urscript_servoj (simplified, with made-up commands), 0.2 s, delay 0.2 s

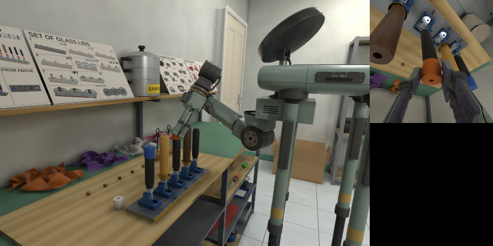R joints 20 109 -47 130 -74 95 -102, 450 305 240, 29 40 -87, -67 73 11, 34. Torso joints 619. Base. Camera 51 986 427, 47 -86 -19, -87 -48 3
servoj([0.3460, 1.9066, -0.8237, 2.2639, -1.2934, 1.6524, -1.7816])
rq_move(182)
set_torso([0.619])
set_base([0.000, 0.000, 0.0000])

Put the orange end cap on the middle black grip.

servoj([0.3010, 1.9849, -0.8717, 2.2205, -1.2630, 1.7073, -1.8019])
rq_move(253)
set_base([0.000, 0.000, -0.0001])
